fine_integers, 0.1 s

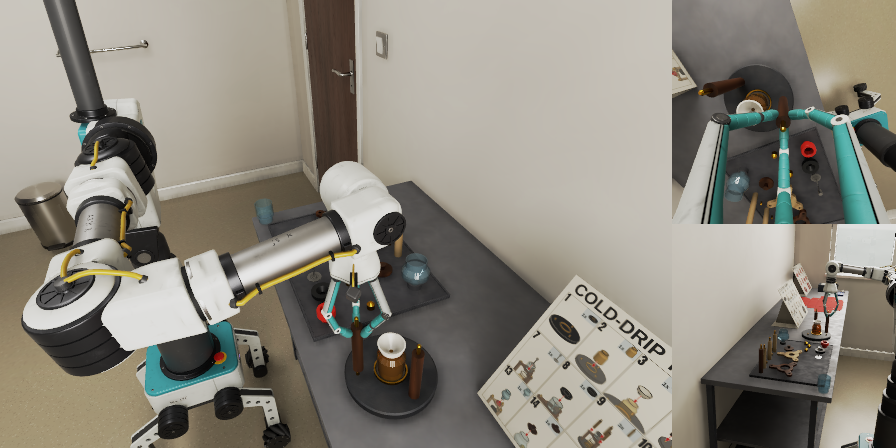R 403 -521 918, 0 0 -100, -61 79 0, 16, tips 0 -15 198, 12 7 199, -12 7 199. Base. Camera 230 -982 1497, 25 78 -57, 94 -34 -5
40297,-52114,91760,10114,-29737,-53,1585,0,-1550,19836,1166,672,19902,-1209,710,19915,0,0,0

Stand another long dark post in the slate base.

40211,-52026,91153,10111,-29737,-52,110,0,106,19258,-1024,-580,18870,993,-657,18917,3,-3,1
